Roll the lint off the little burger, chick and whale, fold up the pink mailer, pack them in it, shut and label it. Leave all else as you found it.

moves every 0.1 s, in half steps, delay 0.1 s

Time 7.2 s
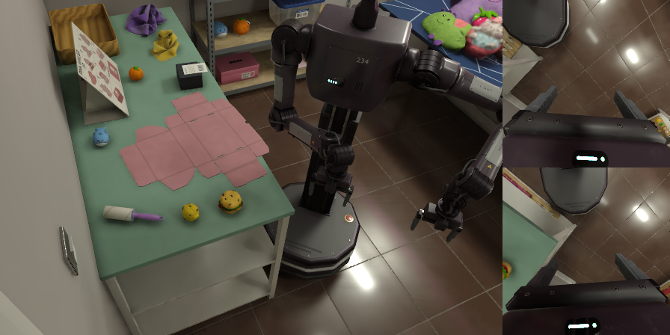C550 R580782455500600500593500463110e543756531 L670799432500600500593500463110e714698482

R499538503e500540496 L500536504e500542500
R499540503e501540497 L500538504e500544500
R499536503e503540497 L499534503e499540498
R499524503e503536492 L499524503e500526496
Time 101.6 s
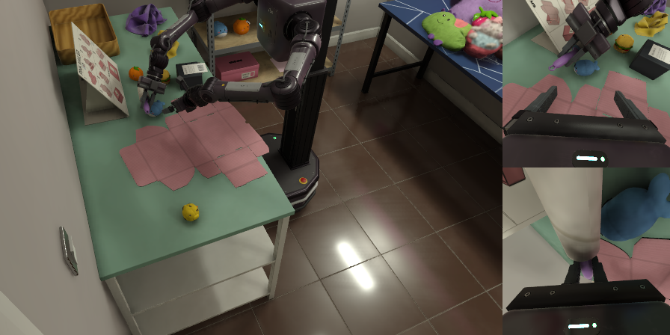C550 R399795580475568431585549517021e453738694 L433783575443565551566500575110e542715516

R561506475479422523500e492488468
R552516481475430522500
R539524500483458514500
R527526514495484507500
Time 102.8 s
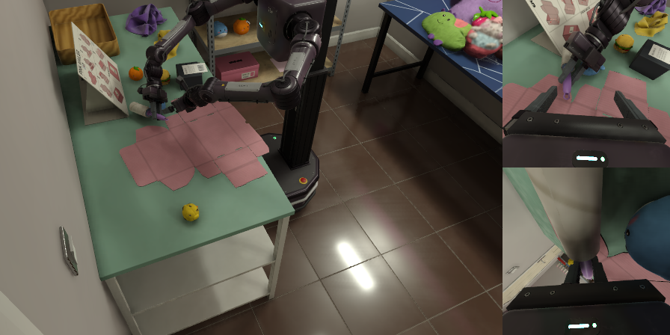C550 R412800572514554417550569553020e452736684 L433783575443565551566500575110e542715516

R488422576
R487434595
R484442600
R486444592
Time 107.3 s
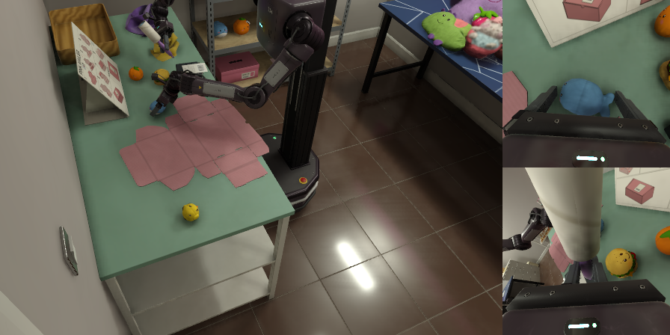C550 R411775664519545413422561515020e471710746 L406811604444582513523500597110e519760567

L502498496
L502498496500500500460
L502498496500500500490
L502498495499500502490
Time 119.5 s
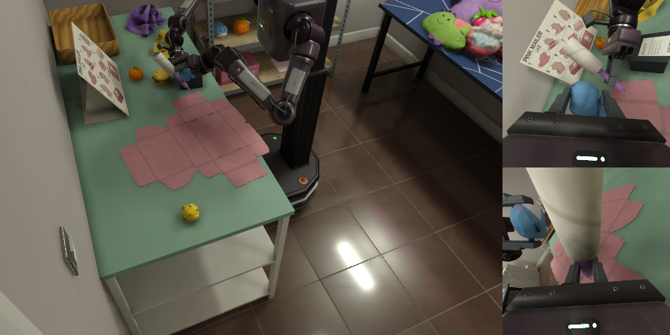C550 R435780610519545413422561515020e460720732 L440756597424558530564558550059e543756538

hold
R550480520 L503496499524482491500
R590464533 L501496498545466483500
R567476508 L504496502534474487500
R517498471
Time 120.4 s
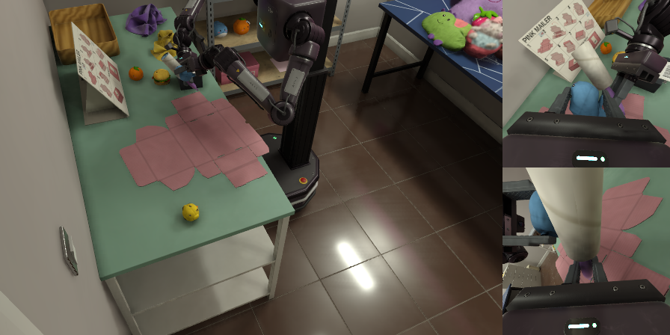C550 R445777605519545413422561515020e461720733 L439756597424558530558539572059e543758540

R516486479
R506496487
R496502489
R492504492
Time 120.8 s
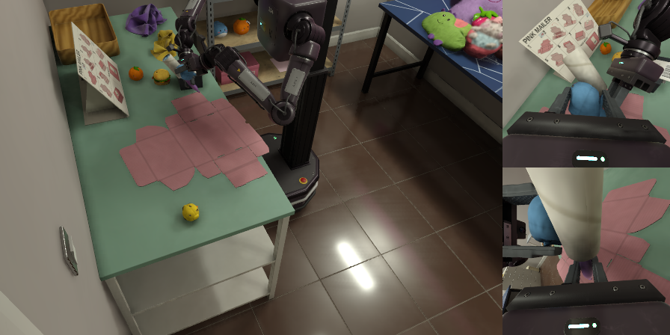C550 R447775599518545413422561515020e459722729 L440756597424558530558539572059e543758540

R486510507
R481516524
R490508537
R498498543 L502498501497502503500
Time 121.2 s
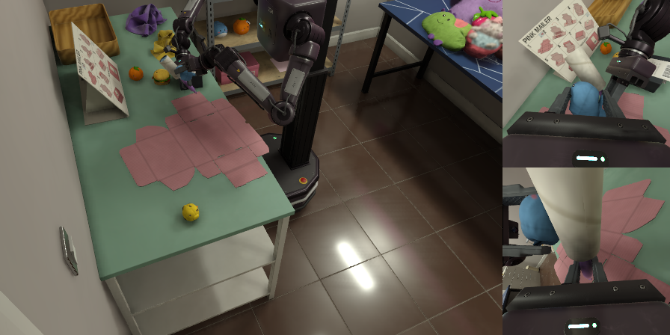C550 R443778602518545413422561515020e459722729 L440756597424558530558539572059e543758540

R473502541 L504498500475518511500
R444512532 L504500500455534517500
R454510515 L503500499467526511500
R486504502 L501500498489508504500
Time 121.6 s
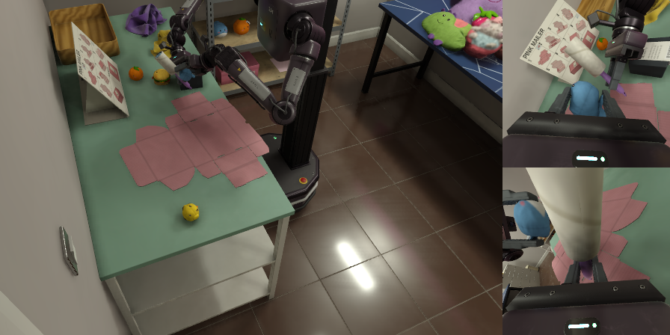C550 R437779609518545413422561515020e461721733 L440756597424558530563555555059e543756538

hold
hold
hold
hold
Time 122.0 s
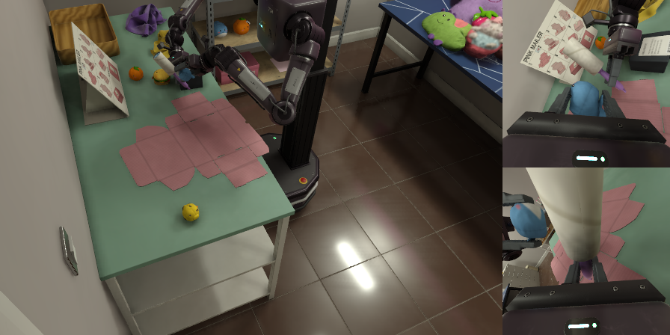C550 R435780610518545413422561515020e460721732 L440756597424558530564559550059e543756537

R500500500
R500500500
hold
hold
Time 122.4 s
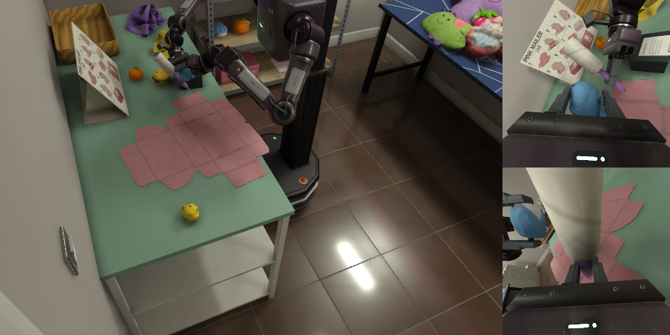C550 R435780610519545413422561515020e460721732 L440756597424558530564558550059e543756537

hold
hold
hold
hold
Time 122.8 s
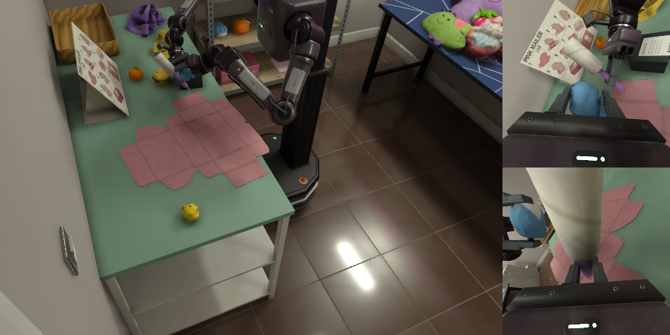C550 R435780610519545413422561515020e460721732 L440756597424558530564558550059e543756537

hold
hold
hold
hold
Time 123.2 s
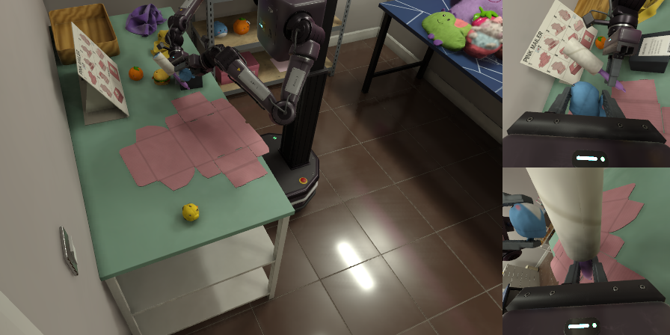C550 R435780610519545413422561515020e460721732 L440756597424558530564558550059e543756537

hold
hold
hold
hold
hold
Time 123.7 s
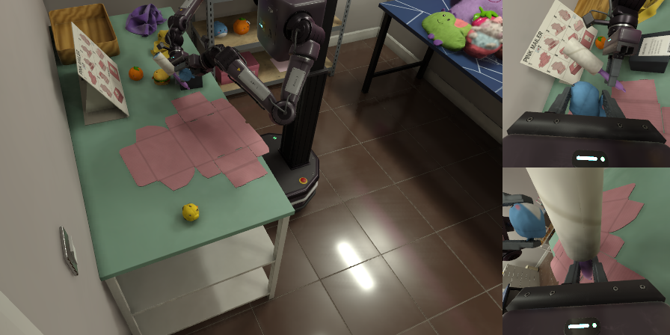C550 R435780610519545413422561515020e460721732 L440756597424558530564558550059e543756537

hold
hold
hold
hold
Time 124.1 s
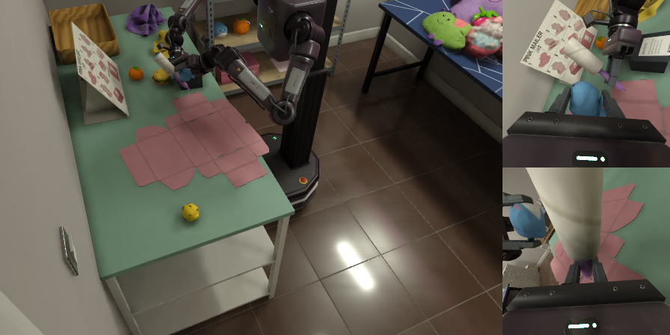C550 R435780610519545413422561515020e460721732 L440756597424558530564558550059e543756537

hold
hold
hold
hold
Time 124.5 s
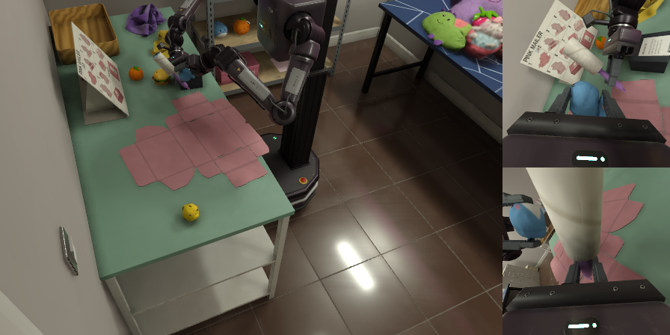C550 R435780610519545413422561515020e460721732 L440756597424558530564558550059e543756537

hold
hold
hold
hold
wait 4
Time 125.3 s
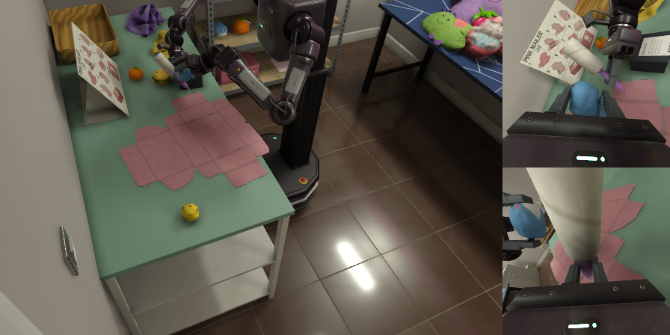C550 R435780610519545413422561515020e460721732 L440756597424558530564558550059e543756537

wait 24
R486492537 L468534503510492487500e472512525
R469486576 L431572507521480472500e444516547
R459484593 L416586511526476466500e433508553
R462486590 L417584509525474467500e434500552
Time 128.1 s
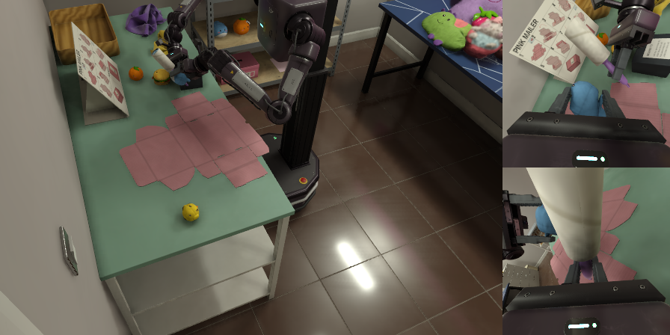C550 R432779617518545413422561515020e463718737 L433764597428563529565547559059e537758542

R464486587 L420584508523472467500e432494555
R464484587 L421584505521472468500e428486558
R464484587 L425586506521470468500
R466484588 L432588505518470469500
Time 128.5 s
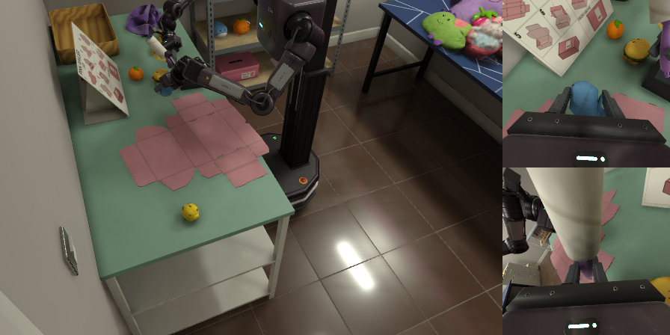C550 R424776635518545413422561515020e469713744 L416780599438573529561522576059e523756554

R464484587 L456582505512478477500
R467486579 L482576501507486488500
R483490547 L497566497504492495500
R498494514 L502552496
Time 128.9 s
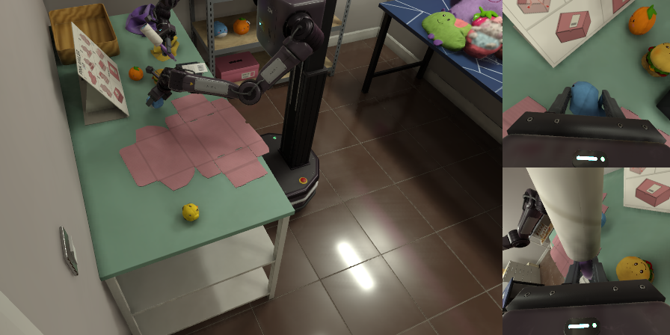C550 R415773655518545413422561515020e472711747 L403799601449582527549501587059e513752563

L503532497
L503518499499500502540
L503508499499500502540
L503500499500500500540
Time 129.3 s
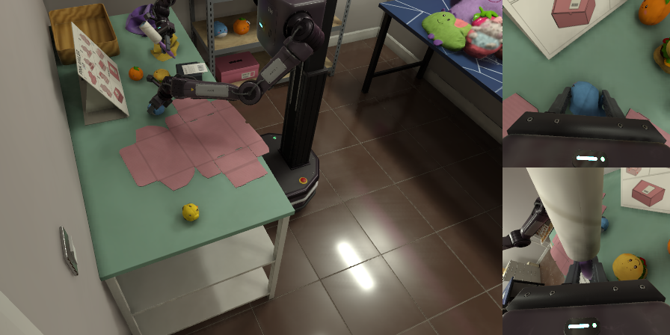C550 R413773659519545413422561515020e472710747 L403810600450582527547500588059e514753564

L503498499500500500540
L503498499500500500540
L504498500500500500540
L503496499500500500540
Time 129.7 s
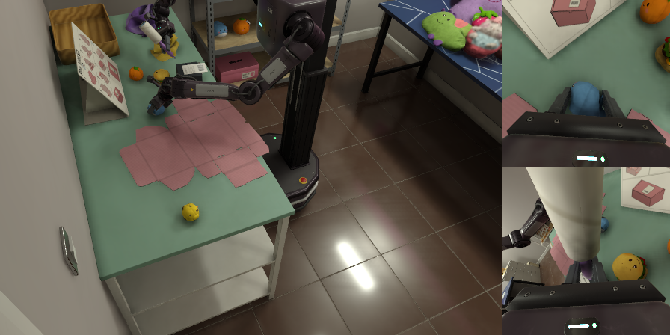C550 R413773659519545413422561515020e472710747 L403810600450582527547500588059e513753564

L503498499500500500540
L503498499500500500532
hold
hold
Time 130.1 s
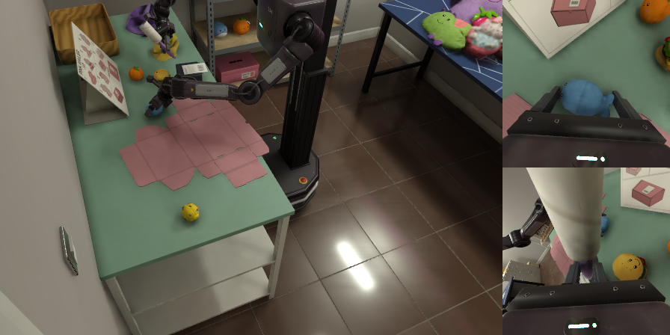C550 R413773659519545413422561515020e472710747 L403810600450582527547500588098e513753564

hold
hold
hold
hold
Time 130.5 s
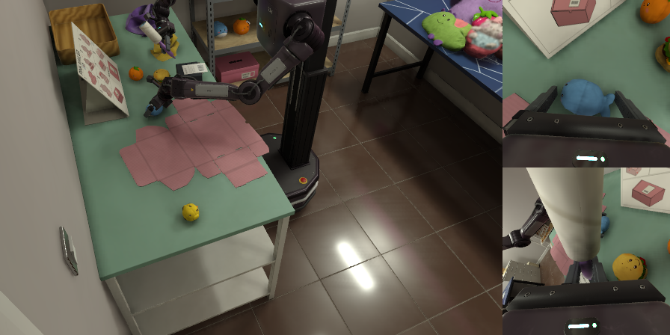C550 R413773659519545413422561515020e472710747 L403810600450582527547500588110e513753564

hold
hold
L505498502
L506498507
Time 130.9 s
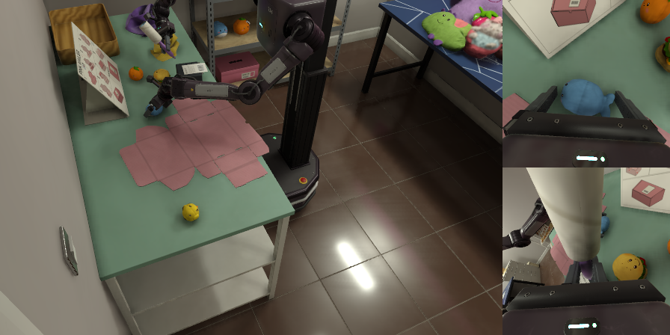C550 R413773659519545413422561515020e472710747 L403810600450582527547500588110e513753564

L508498508e502506510
L508494506
L516476498
L525454489
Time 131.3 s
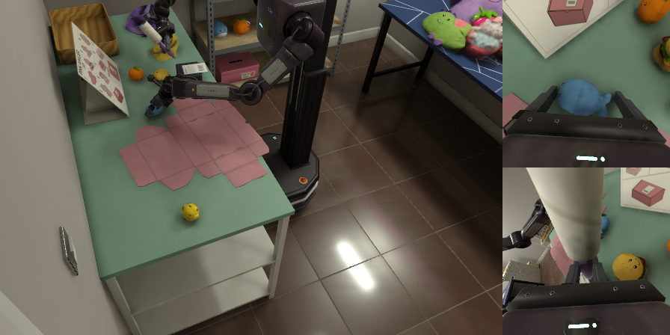C550 R413773659519545413422561515020e472710747 L404810602450582527547500588110e514755565

L529444484
L531444485
L528438486
L525432487
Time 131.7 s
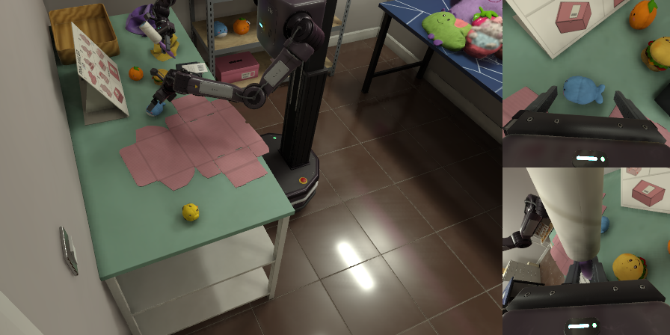C550 R413773659519545413422561515020e472710747 L409799599450582527547500588110e518756560

L524428486e493492497
L525432489500500500500e491492500
L516458494
L505484498
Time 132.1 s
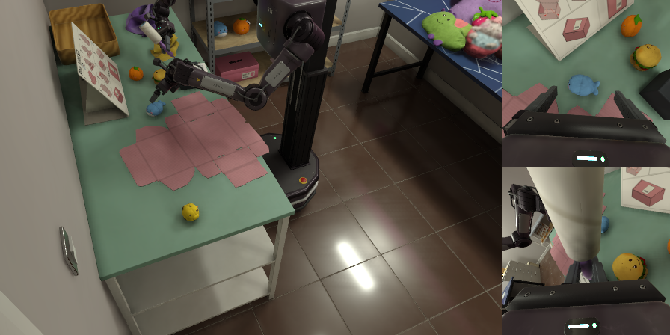C550 R413773659519545413422561515021e472710747 L414785597449582527547500588110e518755559

hold
hold
hold
B500504500
